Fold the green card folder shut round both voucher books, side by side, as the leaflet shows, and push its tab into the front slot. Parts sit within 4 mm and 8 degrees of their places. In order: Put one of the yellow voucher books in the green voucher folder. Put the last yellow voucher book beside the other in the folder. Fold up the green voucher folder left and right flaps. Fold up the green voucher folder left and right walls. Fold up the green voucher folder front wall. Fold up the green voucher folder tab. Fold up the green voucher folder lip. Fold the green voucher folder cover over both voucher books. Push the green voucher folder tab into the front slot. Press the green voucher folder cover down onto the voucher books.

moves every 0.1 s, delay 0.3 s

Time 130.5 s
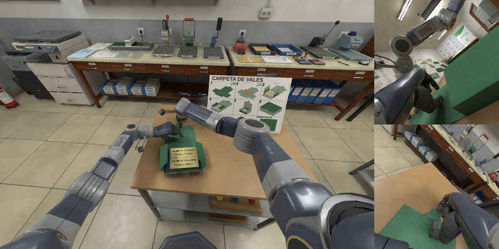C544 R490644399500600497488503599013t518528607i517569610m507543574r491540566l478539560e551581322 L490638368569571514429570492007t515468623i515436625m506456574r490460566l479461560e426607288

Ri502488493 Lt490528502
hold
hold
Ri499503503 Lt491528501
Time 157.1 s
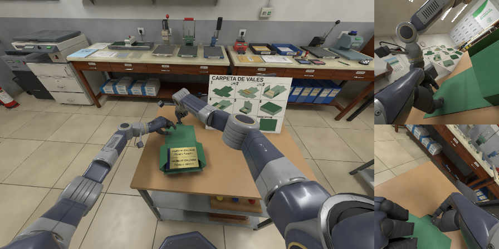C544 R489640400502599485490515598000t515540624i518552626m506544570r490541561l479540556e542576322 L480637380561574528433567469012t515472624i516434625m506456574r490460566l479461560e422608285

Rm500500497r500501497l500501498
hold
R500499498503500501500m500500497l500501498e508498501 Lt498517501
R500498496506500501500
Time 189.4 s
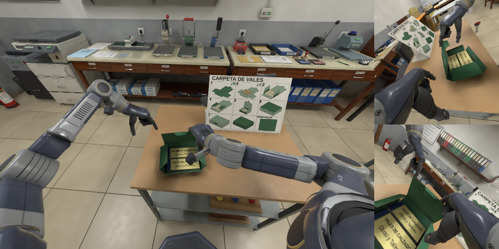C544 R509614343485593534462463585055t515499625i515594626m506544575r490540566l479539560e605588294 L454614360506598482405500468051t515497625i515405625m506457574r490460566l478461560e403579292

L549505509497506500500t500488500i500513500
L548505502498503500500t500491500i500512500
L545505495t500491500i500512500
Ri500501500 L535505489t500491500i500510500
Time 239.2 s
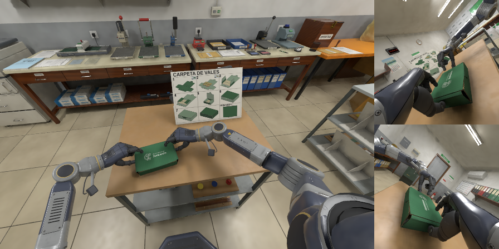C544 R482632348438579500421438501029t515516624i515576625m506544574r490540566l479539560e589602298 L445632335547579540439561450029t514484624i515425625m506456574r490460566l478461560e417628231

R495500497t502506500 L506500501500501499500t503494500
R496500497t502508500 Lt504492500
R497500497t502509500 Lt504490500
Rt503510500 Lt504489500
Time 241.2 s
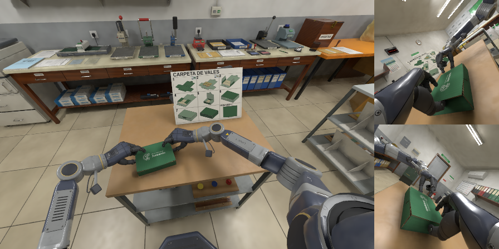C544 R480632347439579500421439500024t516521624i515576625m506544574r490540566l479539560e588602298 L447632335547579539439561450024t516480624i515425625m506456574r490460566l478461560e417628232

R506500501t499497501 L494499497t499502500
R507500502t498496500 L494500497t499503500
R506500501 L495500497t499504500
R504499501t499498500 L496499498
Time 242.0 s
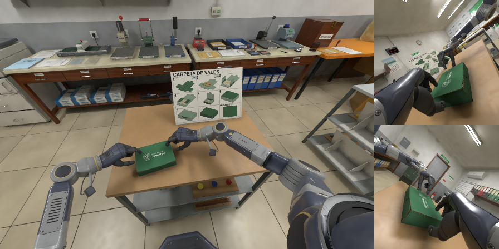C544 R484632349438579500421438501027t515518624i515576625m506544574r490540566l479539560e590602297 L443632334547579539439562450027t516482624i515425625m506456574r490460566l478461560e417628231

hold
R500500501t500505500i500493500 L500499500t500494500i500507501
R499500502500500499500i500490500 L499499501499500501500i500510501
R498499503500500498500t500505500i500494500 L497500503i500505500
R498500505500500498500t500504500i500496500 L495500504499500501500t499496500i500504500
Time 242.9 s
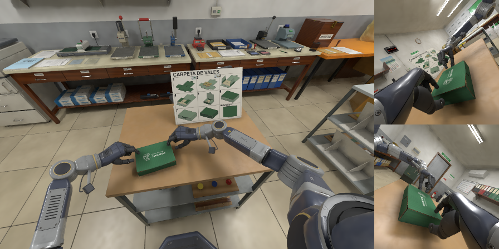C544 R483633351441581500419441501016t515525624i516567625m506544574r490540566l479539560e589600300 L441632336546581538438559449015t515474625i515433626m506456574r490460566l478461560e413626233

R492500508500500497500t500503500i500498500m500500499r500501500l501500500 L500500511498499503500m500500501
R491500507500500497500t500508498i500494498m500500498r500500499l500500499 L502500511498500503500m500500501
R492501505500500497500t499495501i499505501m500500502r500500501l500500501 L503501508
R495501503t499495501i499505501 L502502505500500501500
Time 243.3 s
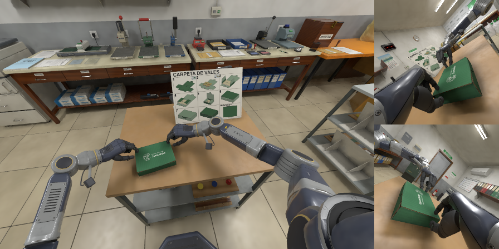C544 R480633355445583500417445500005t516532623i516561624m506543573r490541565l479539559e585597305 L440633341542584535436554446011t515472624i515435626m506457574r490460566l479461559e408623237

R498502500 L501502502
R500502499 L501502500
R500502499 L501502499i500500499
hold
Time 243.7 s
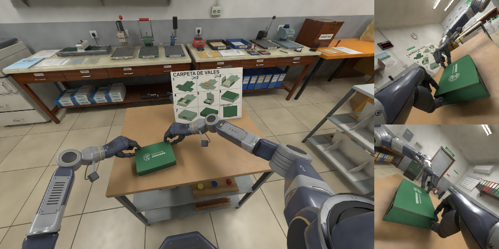C544 R478634357447585500415447500011t515529624i515565625m506544574r490540566l478539559e583596307 L440634343541585534435553446012t515472625i515435626m506456574r490460566l479461559e406622240

L501502500
Ri500500501 Li499501500
hold
R500502499
Li500501500
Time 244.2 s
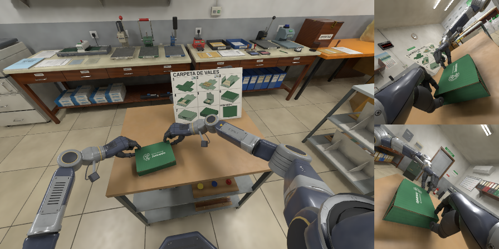C544 R478634357446584500416446500012t515528624i515566626m506544574r490541566l478539559e582596307 L440634343541584534435554446012t515472625i515434625m506456574r490460566l479461559e407622240

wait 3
R499502500
L500502500
L500502501
R500502500i499500499 Li500502500
R499502501
L500502501
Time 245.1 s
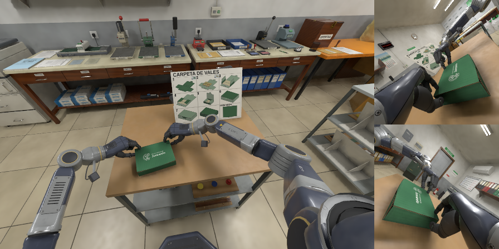C544 R478634357446584500416446500012t515528624i515566626m506544574r490541566l478539559e582596308 L440634343541584534435554446012t515472625i515434625m506456574r490460566l479461559e406622240

hold
L500502501
R500501501
hold
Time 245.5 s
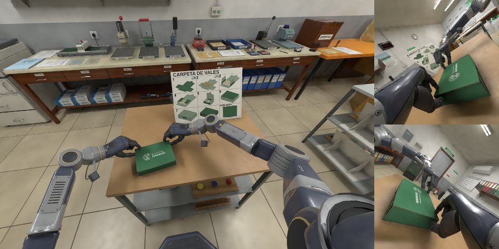C544 R478634358446584500416446500012t515528624i515566625m506544574r490541566l478539559e582596308 L440634344541584534435554446012t515472625i515434625m506456574r490460566l479461559e406622241

hold
hold
Ri500499501
R500502500
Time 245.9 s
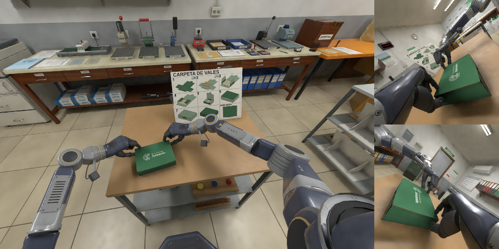C544 R478634358446584500416446500012t515528624i515566625m506544574r490541566l478539559e581596308 L440634344541584534435554446012t515472625i515434625m506456574r490460566l479461559e406622241

L500503500
R500504500i500499500 L500504500
hold
R500505500 L500505501
R499505501
R499506501
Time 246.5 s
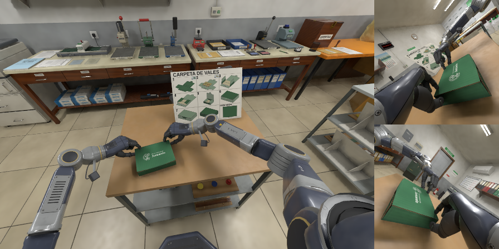C544 R478634358446584500416446500012t515528624i515566626m506544574r490541566l478539559e581596308 L440634344541584535435554447012t515472625i515434626m506456574r490460566l479461559e406622241

Ri500498499 L500505502
R499506502 Li499503500
Ri500497499
R499505502 L499505502
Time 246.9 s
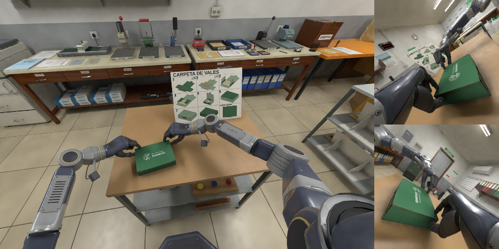C544 R478634358446584500416446500012t515528624i515567626m506544574r490541566l478539559e581597308 L440634344542584535435554447012t515472625i515434625m506456574r490460566l479461559e406622241

R499505502
R499505502i500496500 Li500503499
hold
hold
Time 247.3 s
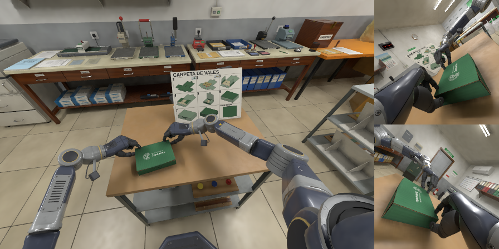C544 R477634359445584500416446500013t515528624i515567625m506544574r490541566l478539559e580596309 L440634345542584535435554447012t515472625i515434626m506456574r490460566l479461559e406622242

R499506501 L500505501i500504499
Ri500496499
hold
Ri500495499
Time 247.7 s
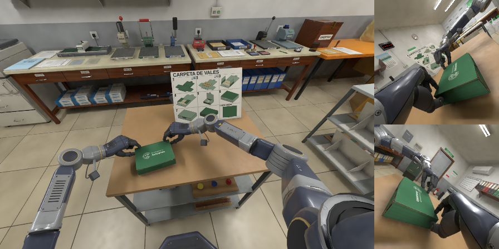C544 R477634359445584500416445500012t515528624i515566626m506544574r490541566l478539559e580596309 L440634345542584535435554447012t515472625i515433626m506456575r490460566l479461559e406622242

hold
Li500505499
hold
R500505500 L501505500
hold
R500505500 L500505499i501505499
R501505500 L500504499
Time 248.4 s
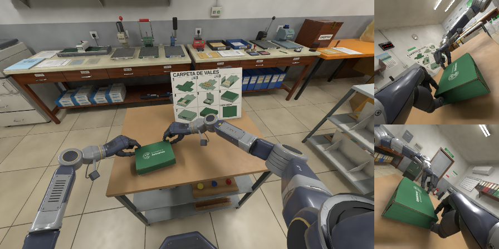C544 R477634359445584500416445500012t515528624i515566625m506544574r490541566l478539559e580596309 L440634345542584535435554447012t515472625i515434625m506456575r490460566l479461559e406622242

R501505500501501498500
R500504500 L500504499i500505499
R501504500i500495499
R501503499 L501503499
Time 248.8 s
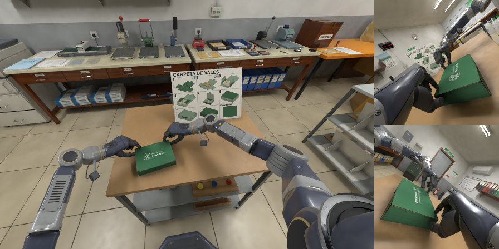C544 R477634358446584500416446500012t515528624i515566625m506544574r490541566l478539559e581596308 L440634344542584535435554447012t515472625i515434625m506456575r490460566l479461559e406622241

R501502499 L501501499
R501501499 L500500498499500501500
R501499499 L500499498
R501498499 L501498498
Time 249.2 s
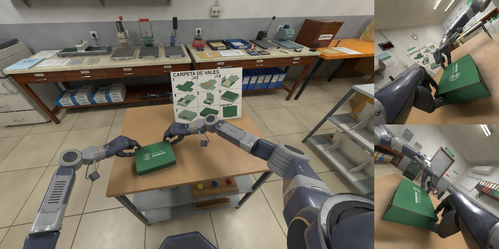C544 R478634358446584501416446500012t515528624i515566626m506544574r490541566l478539559e582596308 L440634344541584535435554446012t515472625i515434625m506456575r490460566l479461559e407622241

R501498499 L501497499
R501498499
Li500498501
Ri499502500 Li500496501
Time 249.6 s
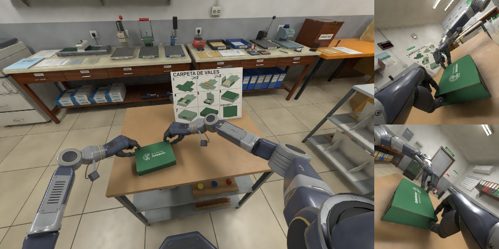C544 R478633358447585501415447500010t515528624i515563625m506544574r490541566l478539559e582595308 L440633343541585534435553446010t515472625i515438625m506456574r490460566l479461559e406622240

R500499499i499504500
hold
hold
Ri500501501
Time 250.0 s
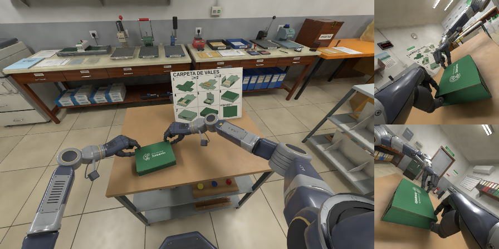C544 R478633358447585501415447500011t515528624i515563625m506544574r490541566l478539559e582595308 L440633343541585534435553446011t515472625i516435625m506456575r490460566l479461559e406622240

R501498499t500491500i500510500 L500498498t500508500i499492500
R503496499500500501500t500482500i500518500 L499496498501500499500t500516500i499483500
R505493500500500502500t501476500i500524500 L497493497501500498500t500523500i500477500e497498498
R507490500500500504500t501474500i500525500 L495490496502500498500t500526500i500475500e496497498
R510485499500500505500t500476498i500520499 L492485494503500497500t500524498i500476498
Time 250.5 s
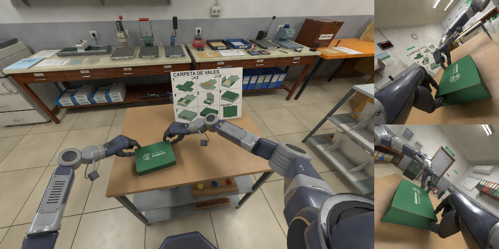C544 R478633357447585501415447500019t515523624i515571625m506544574r490541566l478539559e583595307 L440632343541585534435553446018t515476625i515430626m506456575r490460566l479461559e406622240

R514481499500501506500t500485498i500514498 L489481491504499495500t500517498
R521475499500502507500 L485475487505498494500
R528469498500503508500 L479469482505497494500
R532466498500505509500 L477466479506495494500
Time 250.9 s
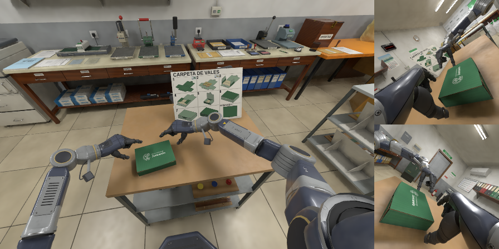C544 R482627358442581501419442501066t515492624i515601625m506544574r490541566l478539559e587596305 L437627341544581537437558448065t515507624i515398625m506456575r490460566l479461559e406622237

R532466497501507508500 L477466478506493494500e504502483
R528471497501506506500e518504479 L480470480504493495500
R520479497500505505500 L486479485502495497500
R511488498 L492489492501497498500
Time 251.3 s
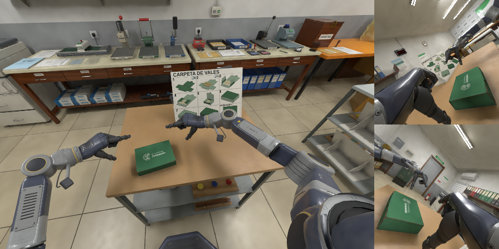C544 R494614358432573506427432506072t515488623i515606624m506544574r490541566l478539559e597597296 L428613334549573548447568450072t515513623i515395624m506456575r490460566l479461559e408623231

R504495500500501501500 L497496497501499499500
hold
hold
hold
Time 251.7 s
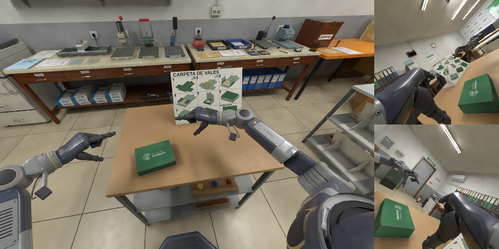C544 R501605357429569510431428510072t515488623i515606624m506544574r490541566l478539559e601598291 L422605329548570553453572448072t515513623i515395624m506456575r490460566l479461559e409624228

hold
hold
R500500498
hold
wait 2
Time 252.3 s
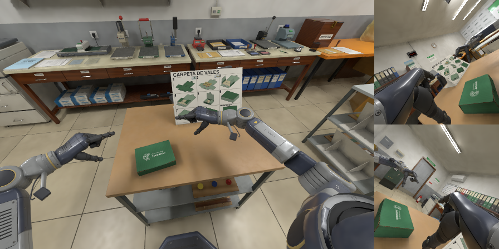C544 R501605357429569511431428510072t515488623i515606624m506544574r490541566l478539559e601598291 L422605329548569553453572449072t515513623i515395624m506456575r490460566l479461559e409624228

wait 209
R498503499t500514502i500493502 L502502500500501500500t500488502i500507502
R495507498500499499500t500518502i500488502 L505507502t500483502i500511502
R492513497500497499500t500516501i500489501 L508513504499502501500i500512501
R489517497500497499500t500511500i500489500 L510517505499503501500t500490500i500511500
R487520497500497499500t500512500i500489500 L512520505499504501500t500491499i500510499
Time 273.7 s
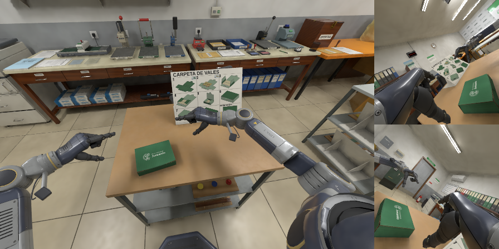C544 R499608357429570510431428509053t515502625i515596626m506544574r490541566l478539559e600598291 L424608330549570553453572449054t515499625i515404626m506456575r490460566l479461559e410624228

R487521497500496499500t500514500i500489500 L513521505499504501500t500489500i500511500
R486522496500496499500t500512500i500489500 L514522506499504501500t500489500i500512500
R485522497500496498500t500509500i500489500 L514522507499503501500t500490500i500512500
R483522497500497498500t500508500i500488500 L514522508499503501500t500491500i500512500e501501505
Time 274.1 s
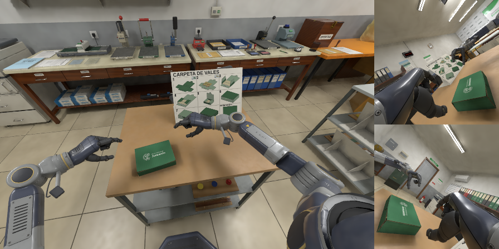C544 R494616356429571506430429506034t515515625i515584626m506544574r490541566l478539559e595601294 L428616332551571549449570451038t515489624i515416625m506456575r490460566l479461559e412625230

R482522497500497498500t500509500i500487500 L515522509499503502500t500491500i500512500e499500506
R482521497500497498500t500503499i500495499 L516521509499503502500t500490500i500505500e500500507
R483519497500498498500t501517495i502482495m500500498r500500498l501500498 L515519508499502502500t500496500i500506500
R488515497500499498500t500502499i500496499m499500500r500500501l501500500 L512515506t500495500
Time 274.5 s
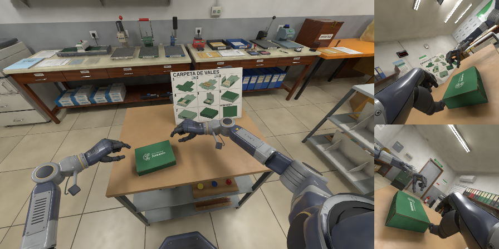C544 R486627355431573501427431502013t515528625i515567626m506543574r490541566l478539559e589604297 L436627337552573544445568452016t515475625i515433626m506456574r490460566l479461559e413626232

R492511498t501514496i502486496m500500498r500500499l500500499 L508511503t501496499i501506499m500500499
R496508498t499494502i499505502m500500501r500500501l500500501 L504508501500501500500t500497500i500501500m499500500
R499506499t500504499i500496499m501500500r499500500l500501500 L502507500t500499500m499500500
R499507499t500498501i500501501m500500498r500500498l500501499 L501506500m500500501
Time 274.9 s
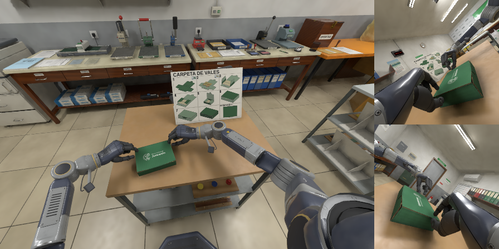C544 R481634354433574500426433501000t516538622i516556623m506543573r490540565l479539559e584605299 L440634339551574543443567453007t515469624i516438625m506456574r490460566l479461559e415627234

R499508499m500500497r500500497l500500498 L501506500
R498508500m500500497l500500498 L501506501i500501500
R497509500m500500497r500501498l500500498 L501506502
R497509501t500495501i499503501m500500502r500500502l500500502 L501506503499500501500m500500499
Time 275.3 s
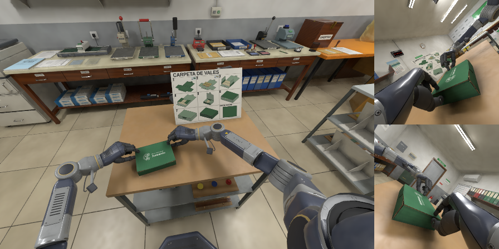C544 R481635355432573501427432501000t515536623i516559624m506544572r490540564l479540558e583606299 L440635340552574543443568453008t515469625i515436626m506456575r490460566l479461559e415627236

Ri499504502m500500502r500499503l501499503 Li500503499
R496508502t500496501 L501506503
Rm500500502r500500502 L500506504i500504499
R498505502
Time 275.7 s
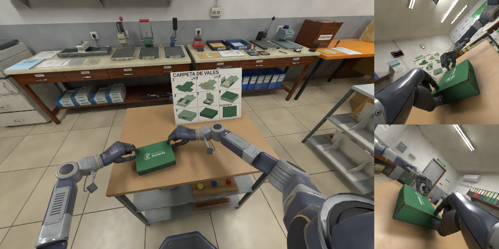C544 R480635355432573500427432500007t515532624i515564625m507544572r490540564l479539559e582607300 L440635340552573544443568454008t515469625i515436626m506456574r490460566l479461559e415627236

R498505502i500497499
L500506503
R498505502i500496499 L499506504i500505500
hold
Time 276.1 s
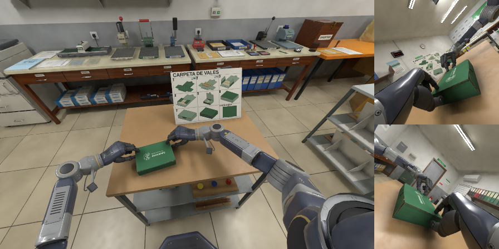C544 R480635355432573500427432500009t515531624i515566626m507543574r490540566l479539560e582606300 L440635341552573543443568454008t515469625i515436625m506456574r490460566l479461559e414627237

Ri500495499 Li501506499
Ri500494499
R499505502 Li501506499
Ri501493499
Li501507499
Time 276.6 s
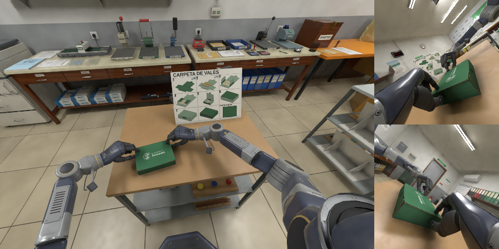C544 R480635356432573500427432500009t515531624i515565626m507544574r490540566l479539560e581606301 L440635341552573543443568454008t515469625i515436626m506456574r490460566l479461559e414627237

Ri501493499 Li500507498
Ri501492499 Li500508498
Ri500492499
Li501508498
Ri501491498
Li501509498
hold
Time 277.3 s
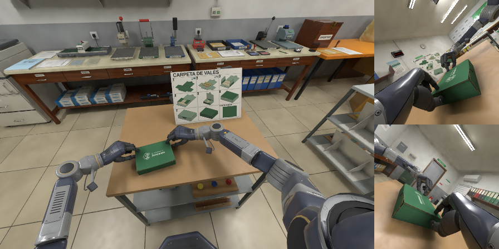C544 R480635356432573500427432500008t515531624i515564626m507544574r490540566l479539560e581606301 L440635341552573543443568454008t515469625i515436626m506456574r490460566l479461559e414627237

hold
R500506501i501491497 L501506501i501510497
R500506500 L501505500
R500505499 Lt500500499
R501504499i501490497 L501504499
R501503498 L501503498i501510497
R501501498 L501501498i501507498
R502499498 L501499498t500496499m500500499l500500499
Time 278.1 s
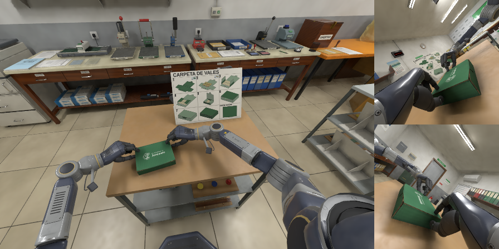C544 R480635355432573500427432500008t515531624i515564626m507544574r490540566l479539560e582606300 L440635341552573544443568453008t515469624i515436625m506456574r490460566l479461559e415627236

R503496498 L499496497t500494499i501508498m500500497r500499498l500500498
R505493498 L497493496i501507498r500500497
R509488499 L494488494m500500497r500500497l500500498
R514482501i499502501 L489482491500499500500t500505502i499494502m500500502r500500502l500500502e492496496
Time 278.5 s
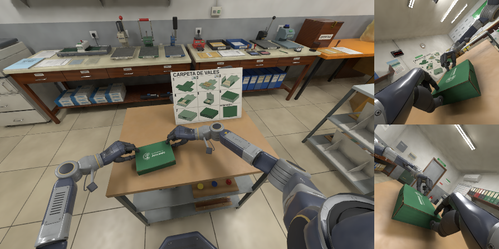C544 R480634354433574500426433501007t515531624i516560625m507544574r490540566l479539560e583606299 L440634340552574543443567453005t515468623i515438625m506456573r490460566l479461559e415627235

R519476502500501500500i499507502 L484476489500498500500r500500502l500500502e490495494
R522474502500502500500i499507502 L482474488500498500500t500504501r500500502e490494494
R519478501500502500500i499505501 L485478490500498500500m500500502r500500501
R513484501500502500500 L490484493m500500501
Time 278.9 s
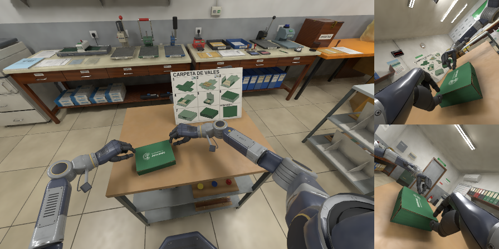C544 R485628355433574501426433501004t515531624i516556624m507544574r490540566l479539560e589602298 L436628337551574543443567452003t515466624i516440625m506456572r490460564l479461558e412625233

R506492500 L495492496
hold
hold
hold
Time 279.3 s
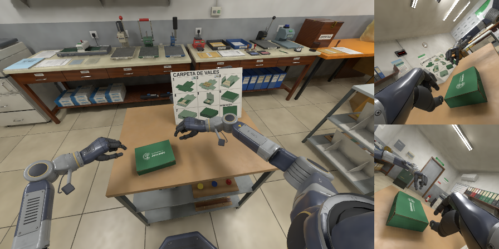C544 R492620356433574503426433503007t515531624i515562625m507544574r490540566l479539560e594599297 L430619333550574544444567451007t515468624i515437626m506456574r490460566l479461559e409624232

R502497499t500495500i500505500 L499497498t500504500i500496500
R505494500500501501500t500487500i500514500 L497495497501499499500t500513500i500488500
R507491500501502502500t500480500i500521500 L495491496501498499500t500520500i500480500
R509489500501502502500t500475500i500525500 L494488494501497499500t500525500i500476500
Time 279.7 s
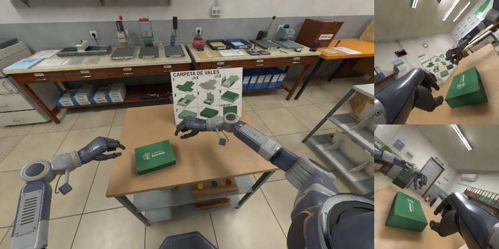C544 R493619356433574503426433503011t515528624i515565625m507544574r490540566l479539560e594599297 L430619333550574545444567451010t515471624i515435626m506456574r490460566l479461559e409624231

R510487499500503502500t500474500i500525500 L493486493501497499500t500526500i500475500
R511486500500503502500t500479499i500522498 L493486493502497498500t500524499i500477498
R510486500500503502500t500486498 L492486493502497498500
R510486500500503502500 L492486494501497499500
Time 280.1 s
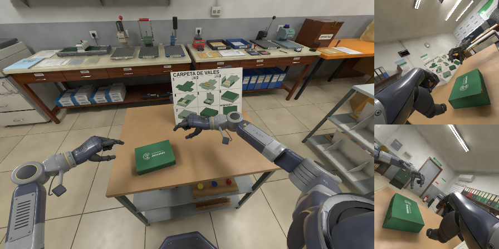C544 R496615356431572506428431506052t515502625i515594626m507544574r490540566l479539560e597599294 L427614331549573547447568449050t515497625i515408626m506456574r490460566l479461559e410624230

R510486499500503502500 L492487494501497499500
R509487500500502502500 L493488494501498499500e496498496
R507490500501502501500 L495490495501499499500e496498496
R504494499 L497493497501499499500e498499498
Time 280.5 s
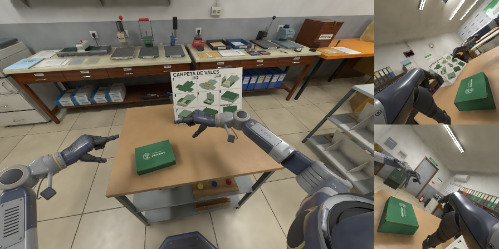C544 R500608357430570509430429509072t515488623i515606624m507544574r490540566l479539560e600598291 L423608329549571551451571449071t515512623i515396624m506456574r490460566l479461559e410624228

R502497499 L499497498
hold
R501500499500500501500
hold
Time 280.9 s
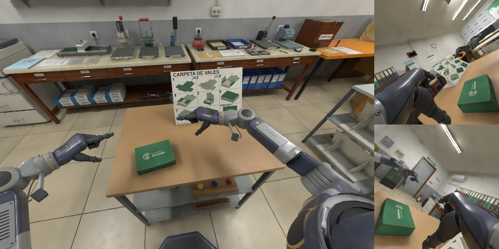C544 R502605357429570511431428510072t515488623i515606624m507544574r490540566l479539560e602597290 L422605328549569553453572449071t515512623i515396624m506456574r490460566l479461559e409624227

hold
R500499499
hold
hold
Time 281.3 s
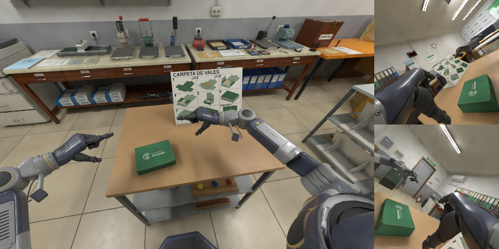C544 R502605357429569511432428510072t515488623i515606624m507544574r490540566l479539560e602597290 L422605328549569553453572449071t515512623i515396624m506456574r490460566l479461559e409624227

hold
L500499499
hold
hold
